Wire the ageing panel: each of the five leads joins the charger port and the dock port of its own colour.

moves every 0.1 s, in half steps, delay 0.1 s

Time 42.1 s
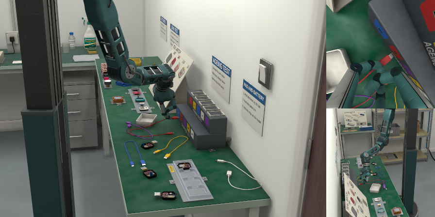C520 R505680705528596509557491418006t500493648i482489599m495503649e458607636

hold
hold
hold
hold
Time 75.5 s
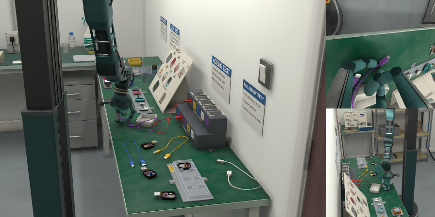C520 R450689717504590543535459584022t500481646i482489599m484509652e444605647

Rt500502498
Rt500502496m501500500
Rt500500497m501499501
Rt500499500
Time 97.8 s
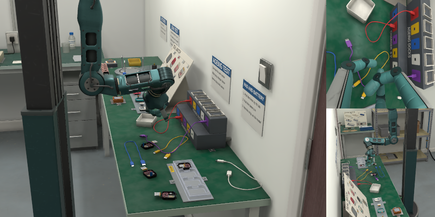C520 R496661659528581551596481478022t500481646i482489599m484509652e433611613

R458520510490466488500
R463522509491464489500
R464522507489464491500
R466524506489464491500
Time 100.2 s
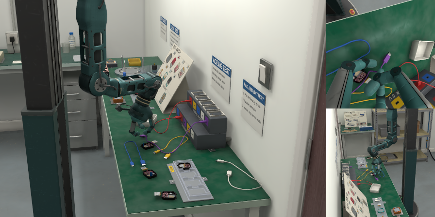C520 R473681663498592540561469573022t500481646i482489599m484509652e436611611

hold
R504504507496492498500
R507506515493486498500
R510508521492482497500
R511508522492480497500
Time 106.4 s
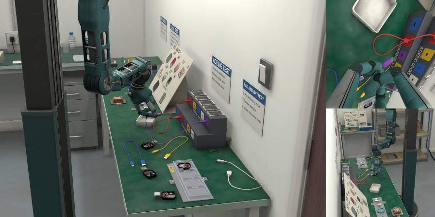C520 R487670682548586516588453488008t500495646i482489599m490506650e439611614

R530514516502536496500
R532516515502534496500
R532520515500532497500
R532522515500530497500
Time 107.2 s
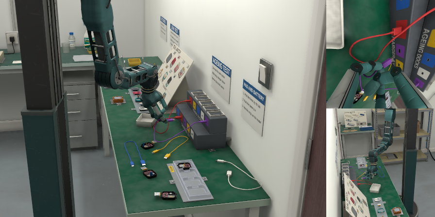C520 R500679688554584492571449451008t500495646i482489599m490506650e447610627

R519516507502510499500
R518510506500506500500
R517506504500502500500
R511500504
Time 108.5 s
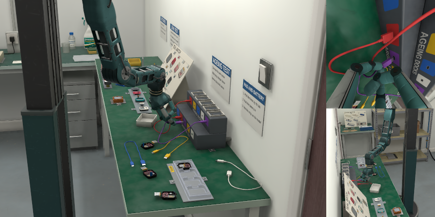C520 R509682691555583489567448447008t500495646i482489599m490506650e453608635

R507500502
R507500502
R507500502
R510498502
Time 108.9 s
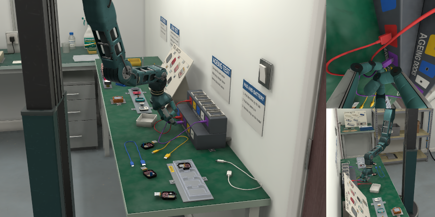C520 R510682691555583489567448447008t500495646i482489599m490506650e454607636

R513496502
R515496505
R518496506
R521496506t500499500
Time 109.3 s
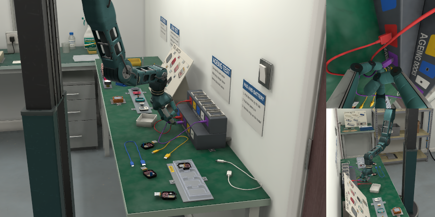C520 R511682691555583488568448448008t500495646i482489599m490506651e455607636

R522496507t500499498
R523494509t500500497
R525494510t500503496
R527494513t500507494
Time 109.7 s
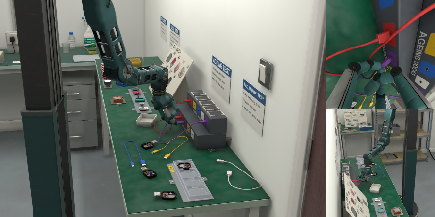C520 R512682690554583488568448447010t500492645i482489599m491505649e456607637

R529494515t500512492
hold
R527492516
Rt500504504
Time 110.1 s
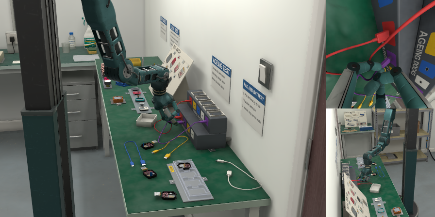C520 R512682690554583487568448448009t500493643i482489599m491505649e456607637

Rt500507504
Rt500510502
Rt500514498
Rt500516492
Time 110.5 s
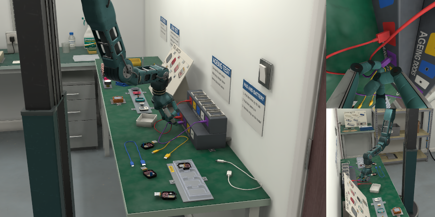C520 R511682690553584487568449448010t500493649i482489599m490506650e456607637

Rt500514491
hold
hold
hold
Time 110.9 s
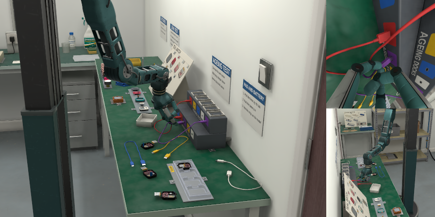C520 R511682690553584487568449448009t500494648i482489599m490506651e456607637

R527494513
R522494513
R516496512
R511498509
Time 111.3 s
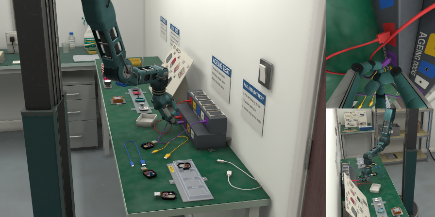C520 R511681690554583488568449448009t500494648i482489599m490506651e456607637

R504498505
R497500503
R493502501t500500498
R489502499t500496499
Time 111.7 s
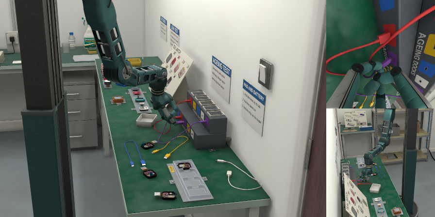C520 R510681691555583489567448447008t500496647i482489599m489506651e454607636

R486500496t500492500
R487500498t500495499
Rt500502496
Rt500511493
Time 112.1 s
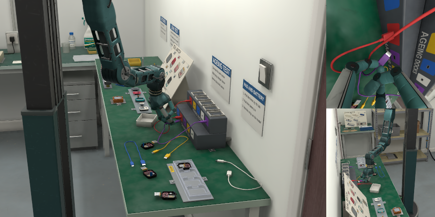C520 R508682690555583489567448447010t500485648i482489599m497502647e453608634

hold
hold
Rt500518495
hold
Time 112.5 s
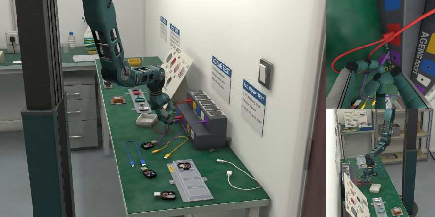C520 R508682690555583489567448447009t500485647i482489599m498501645e453608634

Rt500519493
Rt500524487
Rt500524487
Rt500525487
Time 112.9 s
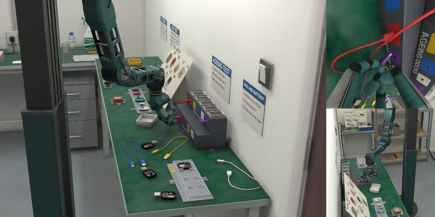C520 R508682690555583489567448447008t500488651i482489599m497502646e453608634

R499500498500508500500
R499498498498518501500
R500496500497524500500
R500498500497528497500
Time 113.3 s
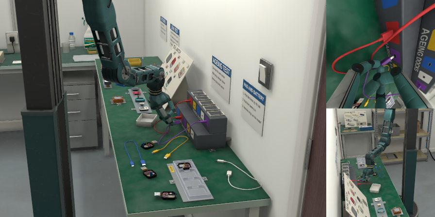C520 R508681690554583483563448442008t500490652i482489599m495503647e453608635

R499498498497532497500
R499496498497532500500
R499496498497528500500
R499498498499522498500
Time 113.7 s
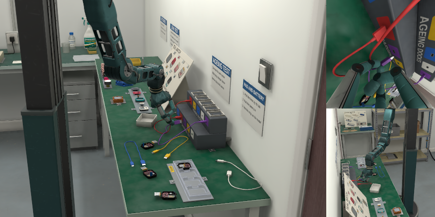C520 R507681690549582470547446431007t500490652i482489599m495503647e455606640

R502498499499518498500
R502498499500514500500
R503498500
R506500500
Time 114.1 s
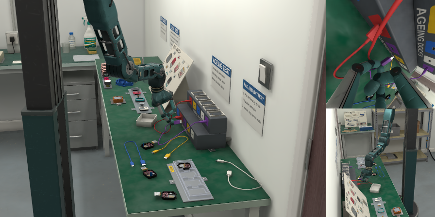C520 R507681689545581463538445426007t500490652i482489599m495503647e456605642

hold
hold
hold
R496496498499496498500
R493490498497492500500
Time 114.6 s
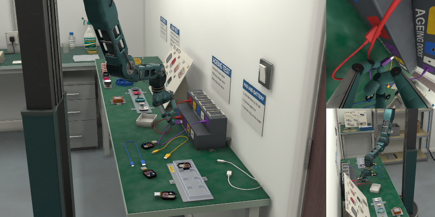C520 R508681689545581463538445426007t500490652i482489599m495503647e456605643

R490488495497488500500
R490486495497486500500
R488484495496484498500
R485480495494482500500
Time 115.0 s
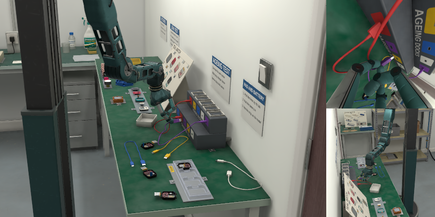C520 R507678688549580466544444430007t500490652i482489599m495503647e454606640

R482480492494478500500
R481478490494474500500
R477474488494470500500
R474472488493468498500
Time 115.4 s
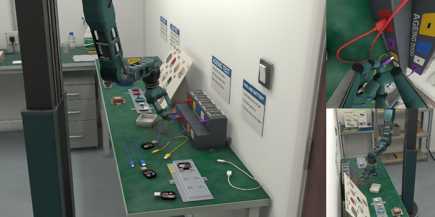C520 R503674687554579471554441440007t500490652i482489599m495503647e451608635

R471474488492466499500
R471474488492464499500
R468476488492464499500
R470480487490464501500
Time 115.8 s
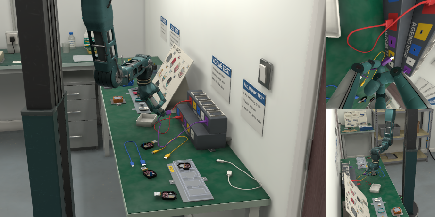C520 R497668685561577483567438459007t500490652i482489599m495503647e446610628

R470484487490464501500
R470488487493464501500
R470492487491464502500
R471498488490464501500
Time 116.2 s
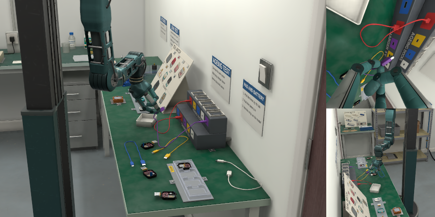C520 R490664682564577495575436483007t500490652i482489599m495503647e442611621

R473504487490464501500
R475508487490466501500
R478514487489466502500
R480520489490464504500
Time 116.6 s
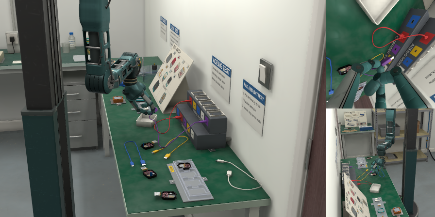C520 R484664680563577507577437509007t500490652i482489599m495503647e440611615

R481526487490464504500
R485530489489464502500
R488536489487464503500
R491540492487466503500
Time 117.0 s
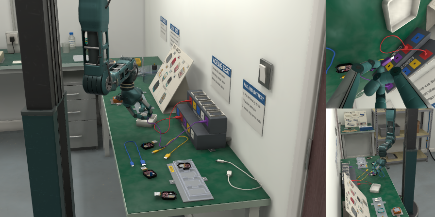C520 R480670678558580517572440534007t500490652i482489599m495503647e439611611

R495542494489470502500
R498542494490472501500
R500540494490476501500
R502538496493480501500
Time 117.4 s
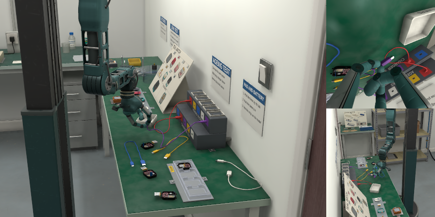C520 R479679676552582523562445555007t500490652i482489599m495503647e438611611

R502532499496486501500
R502528499496492501500
R500522500497498500500
R500516500500502500500
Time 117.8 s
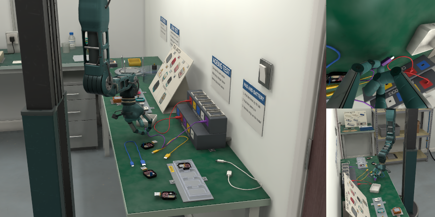C520 R479686676549584525556448565007t500490652i482489599m495503647e439611613

R500508500
hold
R500500500
hold
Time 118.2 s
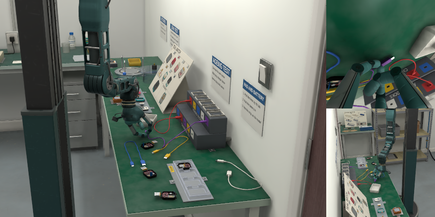C520 R479688676549584525556448564007t500490652i482489599m495503647e439611613

Rt500490500m494503502
Rt500487501m489507503
Rt500487501m488507504
Rt500487500m487508504
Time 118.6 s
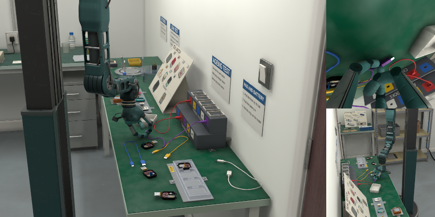C520 R479688676549583525556448564013t500486651i482489599m492505648e439611614

Rt500487500m494504502
Rt500487500m499500501
Rt500487499m503498499
Rt500488499m503498499
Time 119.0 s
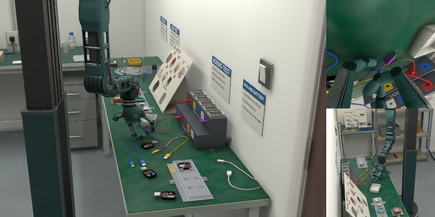C520 R479688676549583525556447564026t500479648i482489599m481511652e439611614

Rt500490498
Rt500497498
Rt500504499
Rt500510500
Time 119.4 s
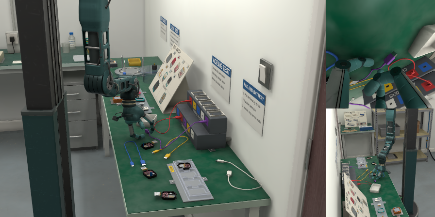C520 R479688676549583525556448564028t500473644i482489599m484509651e439611614

hold
Rt500506500
Rm501500501
R500496500501500502500t500501500
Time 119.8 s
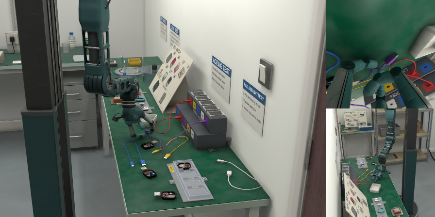C520 R479688676549584525556448564021t500483644i482489599m484509651e439611614

R497494500501500504500
R496492498501500507500m500500501
R496492495502500509500
R496490495504500510500
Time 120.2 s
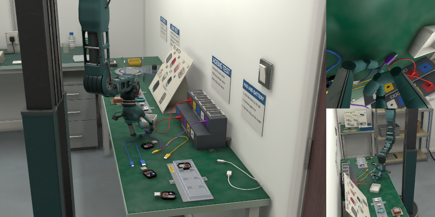C520 R478687676547585525558449564020t500484644i482489599m484509652e439611613

R495490497504500510500
R495488497504500510500
R496488495503502513500
R496488495502502514500
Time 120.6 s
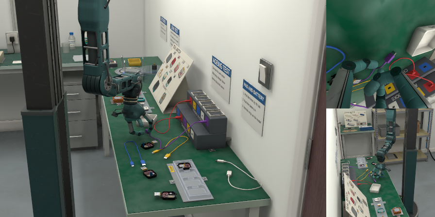C520 R477685675540587528562452562020t500484644i482489599m484509652e438611612

R497488497503500513500
R499490496505500515500
R498492494505500515500
R500492497505500512500
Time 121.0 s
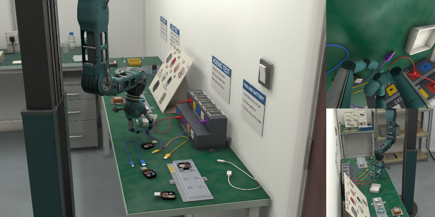C520 R476683674531591530567458561020t500484644i482489599m484509652e438611611

R502494496504500510500
R502496496502500511500
R502498496502500511500
R502500496504500510500
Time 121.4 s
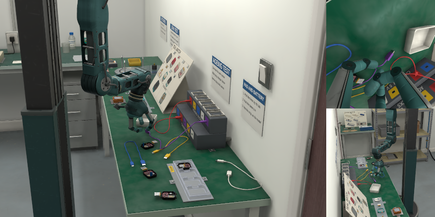C520 R476681673522592532571462560020t500484644i482489599m484509652e438611612

R500500494502500509500
R502500496502500509500
R502500496502500509500
R502502496502500509500
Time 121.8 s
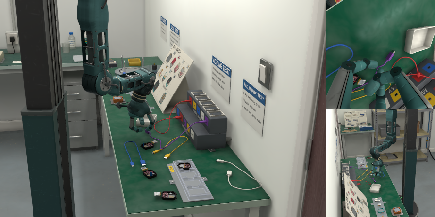C520 R476681672516593534573466559020t500484644i482489599m484509652e438611613

R503502497502500509500
R503502497502500509500
R503500497502500506500
hold
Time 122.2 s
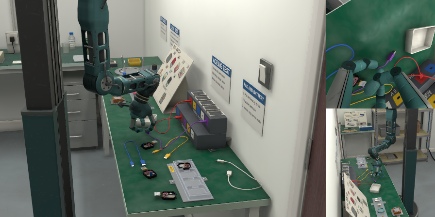C520 R476682672509593536575470559020t500484644i482489599m484509652e439611614

hold
hold
Rt500491501m496503500
Rt500490502
Rt500491502
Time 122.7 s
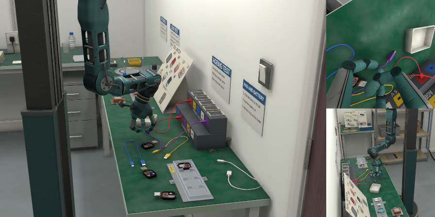C520 R476682672509593536576470558022t500482644i482489599m484509652e439611614

hold
Rt500498501
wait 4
Rt500509500m505497500
hold
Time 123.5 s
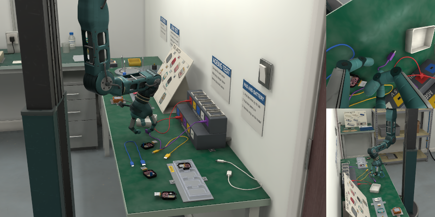C520 R476682672509593536576470558031t500473647i482489599m480512653e439611614

hold
hold
hold
hold
hold
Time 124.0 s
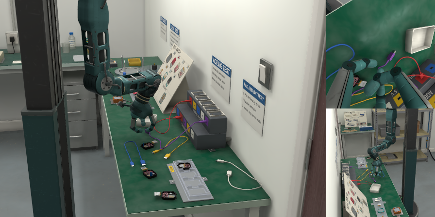C520 R476682672509593536576470558021t500482647i482489599m485509652e439611614

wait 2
R500502503499496493500
R499504508498492486500
R499504511497490479500
R501502513498488473500
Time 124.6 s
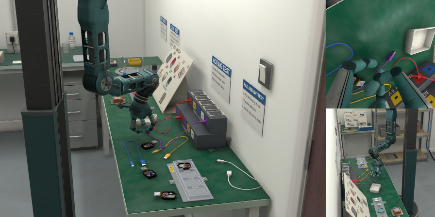C520 R477682673514592536571465561021t500482647i482489599m485509652e439611614

R501504513498486470500
R501506513498486470500
R499504514498486470500
R499504514498486470500
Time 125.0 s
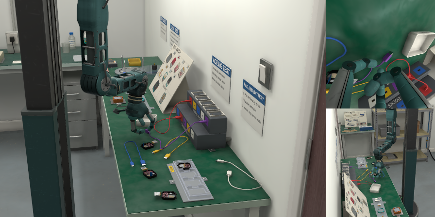C520 R477683676530588536555453569021t500482647i482489599m485509652e437611611

R501504513496486471500
R499504511498488473500
R499504511499490477500
R502504509498492483500
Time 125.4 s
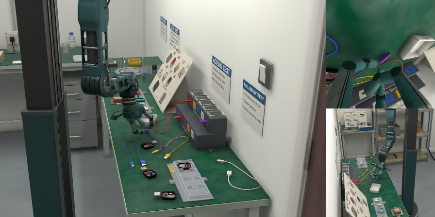C520 R477684678545581538537444574021t500482647i482489599m485509652e438611609

R507510508499494490500
R511516504
R513518502
R510516502
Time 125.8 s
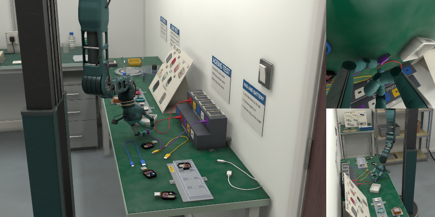C520 R479686680548578540531442576021t500482647i482489599m485509652e438611610

R506512500
R506508500
R503504500t500500498
Rt500500497
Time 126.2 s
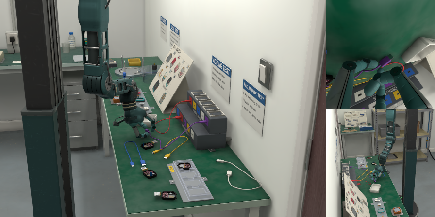C520 R480688680548578540531443576020t500483646i482489599m485509652e439611611

Rt500498497
Rt500497497
Rt500498497
Rt500500498
Rt500497502m510494499
